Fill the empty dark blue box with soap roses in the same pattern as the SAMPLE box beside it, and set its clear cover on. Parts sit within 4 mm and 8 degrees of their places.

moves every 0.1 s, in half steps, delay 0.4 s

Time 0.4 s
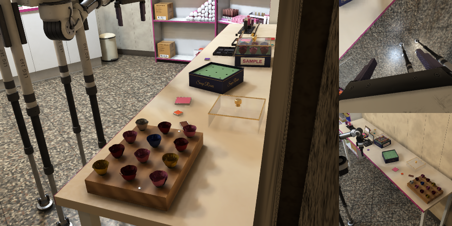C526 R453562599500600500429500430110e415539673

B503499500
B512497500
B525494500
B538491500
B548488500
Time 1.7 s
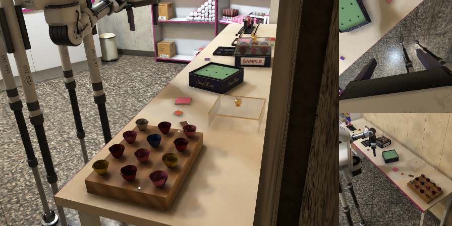C526 R471562570500600500429500430110e435541643

B533491500
B521494500
hold
hold
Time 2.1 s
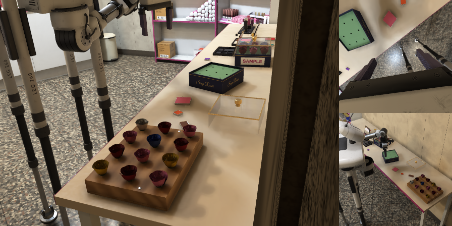C526 R484563547500600500429500430110e448541621

hold
hold
hold
hold
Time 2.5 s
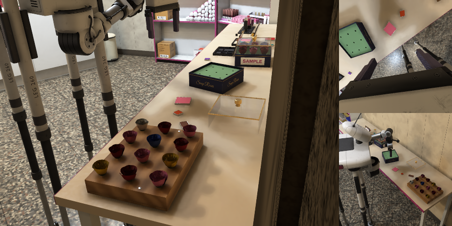C526 R489563538500600501429500430110e453541612

hold
R499504480500494500460e497474495
R501510455500488500460e499446485
R501516428500482500460e518436469
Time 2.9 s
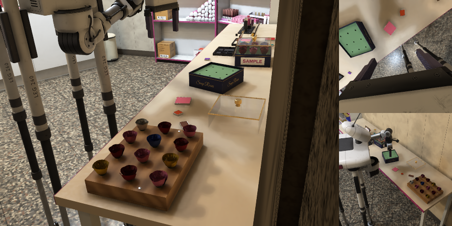C526 R488563539500600500429500430110e453541613

R501518409500476500500
R499522396500472500500
R499524392499472498460e573468434
R499524392497472499465e576476426
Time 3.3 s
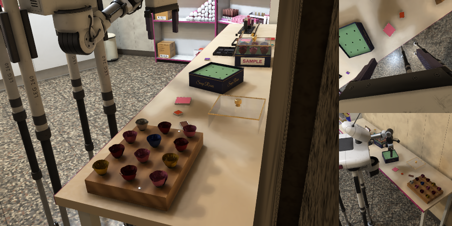C526 R488563535500600500432500427110e452536611

R501522391497472499500e577482419
R501522391498472501500e580496413
R500524389498474501500e580506407
R501524391498474501500e577516401
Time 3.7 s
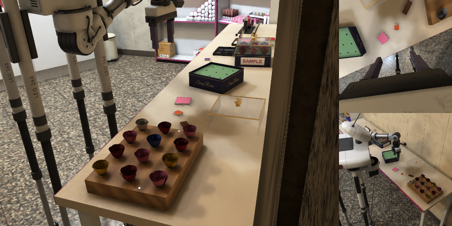C526 R489568516500600501446501416069e463526600

R501524391499472498500e569516398
R499524392499472498500e557512397
R499524392499472498500e552522395
R500524398497472499500e541522401
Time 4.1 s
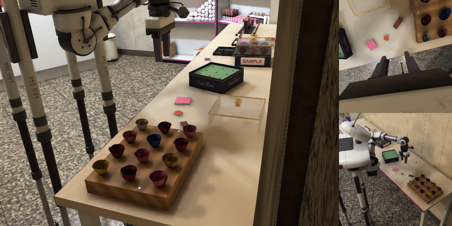C526 R489573494499600501463500407048e480524583

R500528407498472501500
R500542425500472500500
R500554445499474498500
R501554469497478499500
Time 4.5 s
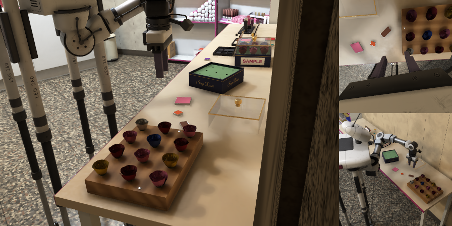C526 R489577472500600501482501402048e492527561

R502542486497484499500
R501522497500492500500
hold
hold
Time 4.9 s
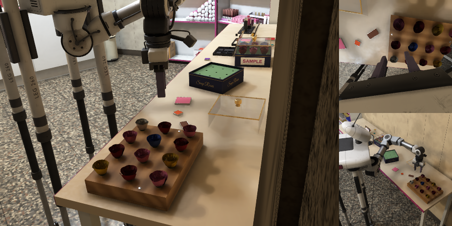C526 R488586456500600501502501400048e497529545

hold
hold
R501516502
R501534506
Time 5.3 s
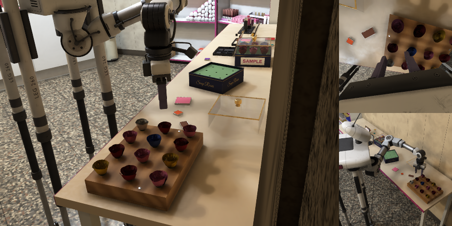C526 R489591454500600500509500400048e498531544

R501554511
R501566511
R500570509
R501564506
R502550504
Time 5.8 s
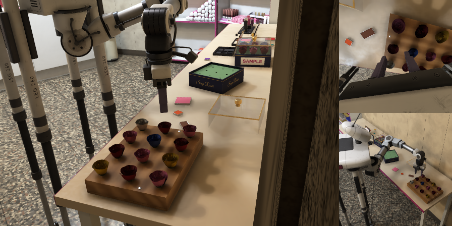C526 R489596455500600500509500400048e498533544

R500534500
R500516500
R500506500
hold
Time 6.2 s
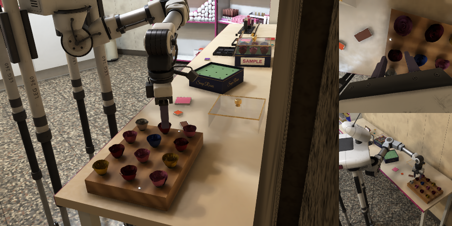C526 R489609457500600500509500400048e500539545

R500500500500498500497
R500500500500498500497
hold
R500500500500500500497
hold
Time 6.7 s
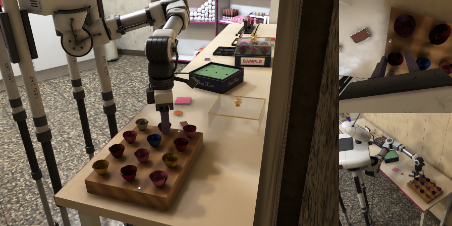C526 R489612457500600500509500400048e500541545

R499498498500500500497
hold
R500500500500500500497
hold
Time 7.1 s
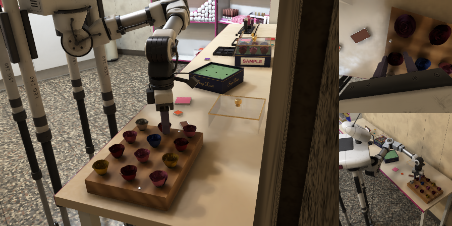C526 R489612457500600500510500400042e500541545

R500500500500500500497
R500500500500502500497
R500500500500500500497
R500500500500500500497
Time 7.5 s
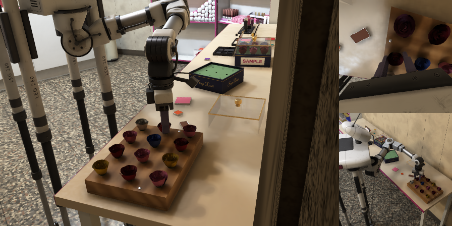C526 R489612457500600500510500400038e500541545

R500500500500500500497
R500500500500500500497
R500500500500500500497
R500496500500500500497
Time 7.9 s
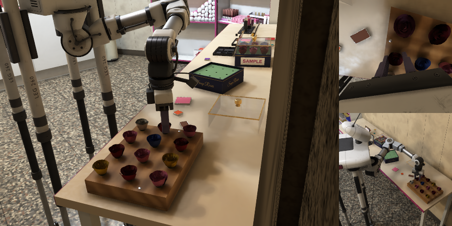C526 R489612457500600500509500400036e500541545

R500476500500500500497
R500450500500500500497
R501422502500500500497
R502406508500500500497
R512408525500500500497
R527424547500500500497
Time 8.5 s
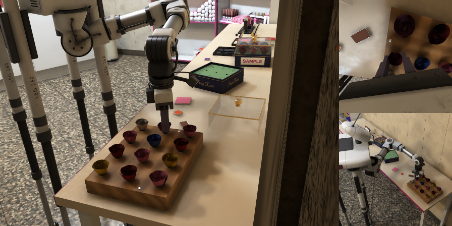C526 R489611457500600500509500400033e500540545

R541452571500500500497
R550478587500500500497
R556496599500500500497
R560500602500500500497
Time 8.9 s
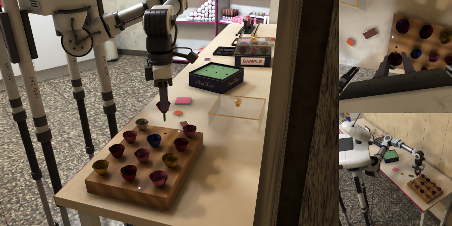C526 R490592460500600500509500400033e496531551

R562502606500500500497
R562500606502500499497
R562500606502500499497
R562500606500500500497
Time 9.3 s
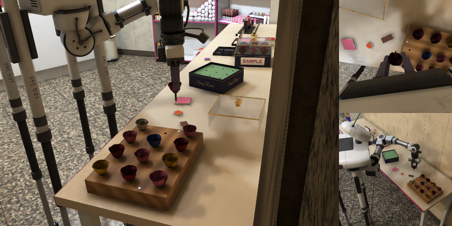C526 R501587478500600499509499400032e491533570

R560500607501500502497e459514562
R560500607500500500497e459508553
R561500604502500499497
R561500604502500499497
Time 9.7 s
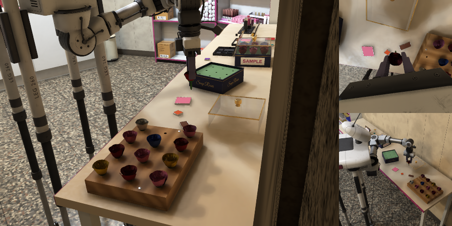C526 R512587496501600500509500400032e485536582

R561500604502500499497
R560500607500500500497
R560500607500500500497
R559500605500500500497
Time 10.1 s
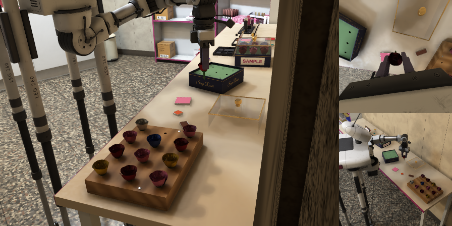C526 R524587518500600499509499400032e476539594

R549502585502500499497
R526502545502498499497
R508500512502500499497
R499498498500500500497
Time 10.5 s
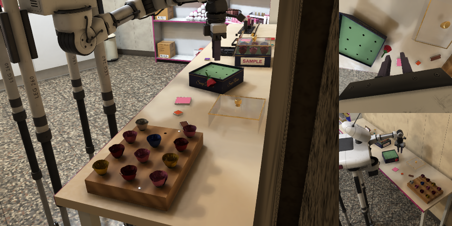C526 R536587540500600499509499400026e471542600

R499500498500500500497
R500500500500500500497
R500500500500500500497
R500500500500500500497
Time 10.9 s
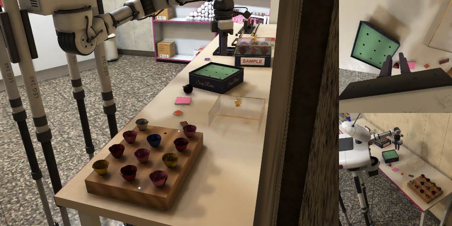C526 R543587551500600500509500400020e470543602

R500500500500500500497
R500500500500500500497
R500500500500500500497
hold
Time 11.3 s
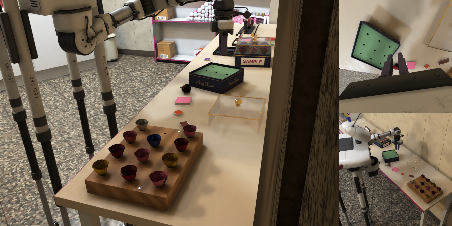C526 R543587551500600500509500400013e470542602

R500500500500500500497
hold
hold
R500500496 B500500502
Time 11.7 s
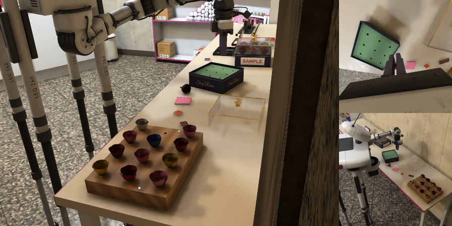C526 R543587551500600500509500400006e470542602

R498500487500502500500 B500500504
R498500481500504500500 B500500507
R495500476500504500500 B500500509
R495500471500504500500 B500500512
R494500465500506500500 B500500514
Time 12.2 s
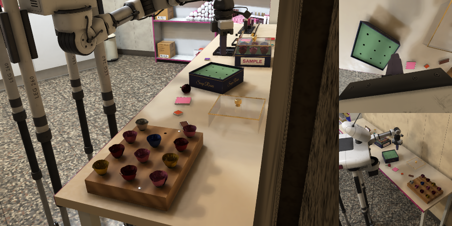C526 R543587551500600500509500400000e470542602

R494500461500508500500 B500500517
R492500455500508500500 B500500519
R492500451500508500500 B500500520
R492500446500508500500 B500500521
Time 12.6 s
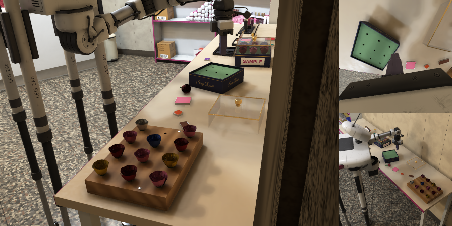C526 R543587550500600500509500400000e471542603

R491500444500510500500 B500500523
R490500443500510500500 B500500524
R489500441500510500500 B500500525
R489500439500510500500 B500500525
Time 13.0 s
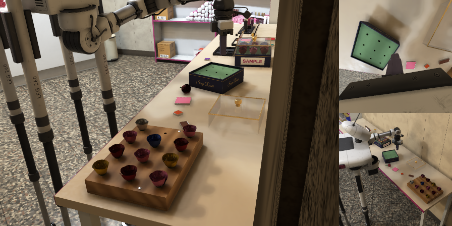C526 R543587550500600500509500400000e473542605

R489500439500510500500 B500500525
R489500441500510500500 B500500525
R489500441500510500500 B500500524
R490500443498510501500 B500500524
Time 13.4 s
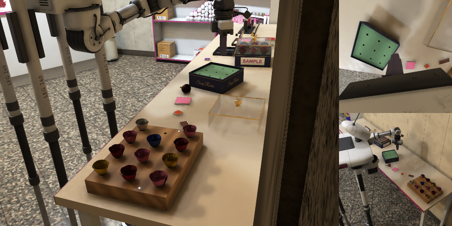C526 R543587550500600500508500400000e475541608

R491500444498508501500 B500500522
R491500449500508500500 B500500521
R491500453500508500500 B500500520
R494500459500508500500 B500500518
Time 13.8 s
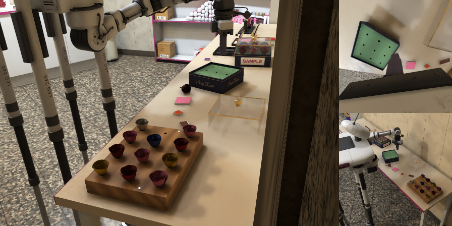C526 R543587550500600500508501400000e478541611

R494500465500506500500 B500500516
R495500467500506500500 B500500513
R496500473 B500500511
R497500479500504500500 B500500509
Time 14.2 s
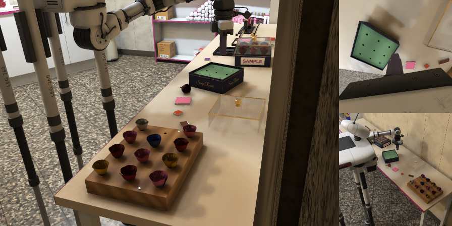C526 R543587550500600500509500400000e480540614

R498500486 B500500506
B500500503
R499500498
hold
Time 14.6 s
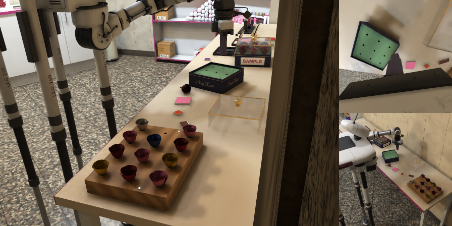C526 R543587550500600500509500400000e482540615

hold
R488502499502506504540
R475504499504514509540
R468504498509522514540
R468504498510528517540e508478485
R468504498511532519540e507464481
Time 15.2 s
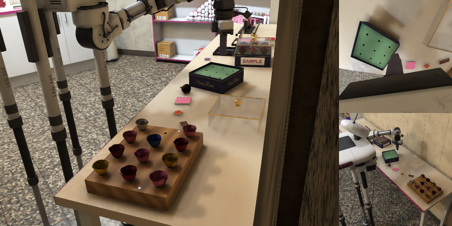C526 R543587550500600500509500400000e482540616

R466504498510532522535e510470480
R467504500510530522500
R467504500510530522500
R467502500511532519500
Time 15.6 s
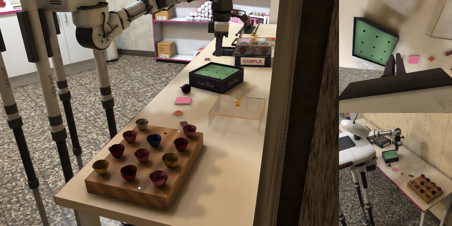C526 R537588550492599506495505400013e483538614

R467502500511532519500
R469504499512532521500e513480476
R470504501512530521500e509468473
R470502501511530519500e509472473
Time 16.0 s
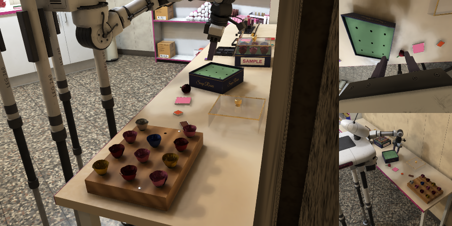C526 R530589550479597516472510405048e486534611

R470502501509530520500e512488479
R471502500510532522500e516498479
R471502500512532521500
R470502501511532519500
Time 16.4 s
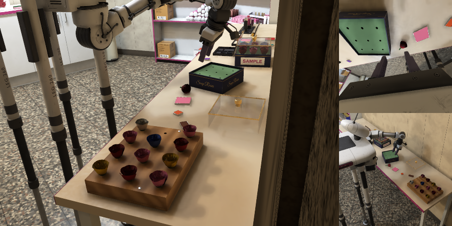C526 R524589550471591530450512414048e488531606

R470502501511530519500e510484475
R471502500511530519500e508468470
R473502500511530519500e506464466
R473502500508526516500e505476473
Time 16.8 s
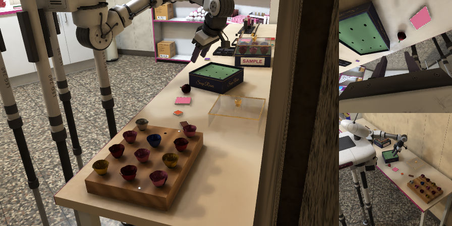C526 R518590550467584543431509428048e491529602

R475502499506518513500e503484483
R484500499503510507500
hold
hold
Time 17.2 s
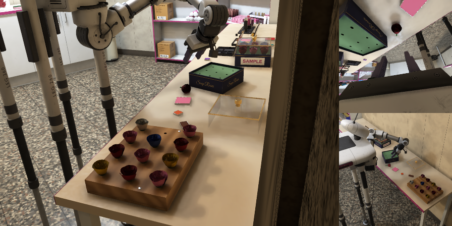C526 R511590551467574558415503448048e493524595

hold
R500520500
R500542500
R500564500
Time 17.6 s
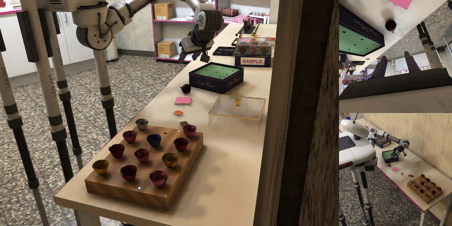C526 R508590551468572562411500454048e494523594

R499572503e517536499
R497576504e516536497
R498572505
R497564508
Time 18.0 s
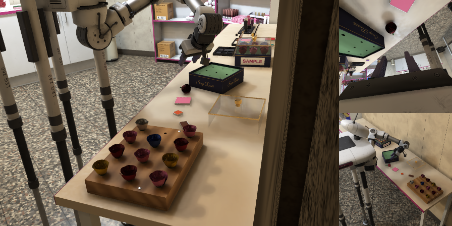C526 R508594550468572562412500453048e495525594

R494554512
R492546515
R492540515
R493536514
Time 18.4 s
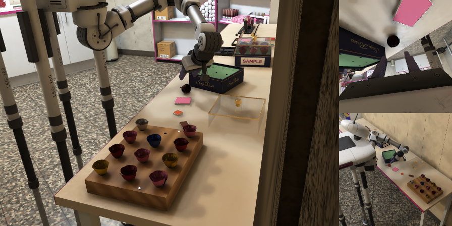C526 R508609551467572562411500453048e498533593

R494530512
R496518506
R499506503
hold
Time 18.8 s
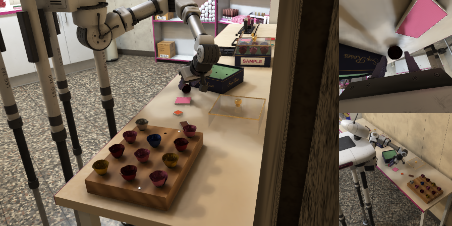C526 R506619554467572562411500454048e499539595

R500500500500500500497
R500500500500500500497
hold
R500500500500500500497
